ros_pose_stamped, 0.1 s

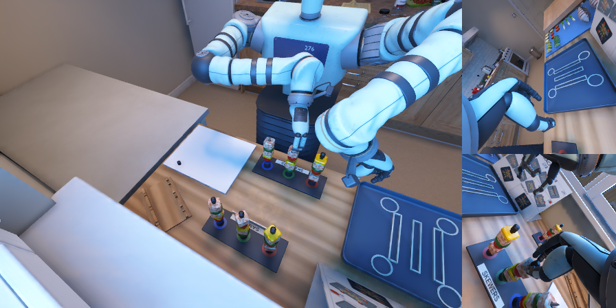R 420 122 159, 3 -2 -100, 94 33 3, 19, tips 12 23 104, 18 54 105, 3 55 105. L 496 296 200, -4 -2 -100, 55 -84 0, 27, tips 13 -12 105, 13 -67 105, 5 -37 62. Base. Camera 857 199 634, -52 -38 -77, -51 86 -8
right_pose: {position: {x: 0.4200, y: 0.1216, z: 0.1595}, orientation: {x: 0.580, y: 0.815, z: 0.003, w: 0.019}}
right_gripper: {position: 0.0186}
right_thumb: {thumb_x: 0.0124, thumb_y: 0.0233, thumb_z: 0.1044}
right_index: {index_x: 0.0176, index_y: 0.0537, index_z: 0.1048}
right_middle: {middle_x: 0.0034, middle_y: 0.0552, middle_z: 0.1053}
left_pose: {position: {x: 0.4963, y: 0.2960, z: 0.1998}, orientation: {x: 0.959, y: 0.284, z: -0.021, w: 0.006}}
left_gripper: {position: 0.0272}
left_thumb: {thumb_x: 0.0132, thumb_y: -0.0119, thumb_z: 0.1047}
left_index: {index_x: 0.0126, index_y: -0.0667, index_z: 0.1054}
left_middle: {middle_x: 0.0052, middle_y: -0.0368, middle_z: 0.0621}
base: {forward: 0.0000, left: 0.0000, turn_left: 0.000}

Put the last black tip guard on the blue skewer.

right_gripper: {position: 0.0241}
right_thumb: {thumb_x: 0.0124, thumb_y: 0.0207, thumb_z: 0.1044}
right_index: {index_x: 0.0176, index_y: 0.0569, index_z: 0.1048}
right_middle: {middle_x: 0.0034, middle_y: 0.0580, middle_z: 0.1052}
left_pose: {position: {x: 0.4962, y: 0.2961, z: 0.1998}, orientation: {x: 0.959, y: 0.284, z: -0.021, w: 0.006}}
left_gripper: {position: 0.0275}
left_thumb: {thumb_x: 0.0133, thumb_y: -0.0115, thumb_z: 0.1047}
left_middle: {middle_x: 0.0052, middle_y: -0.0369, middle_z: 0.0619}
base: {forward: 0.0001, left: 0.0000, turn_left: 0.000}
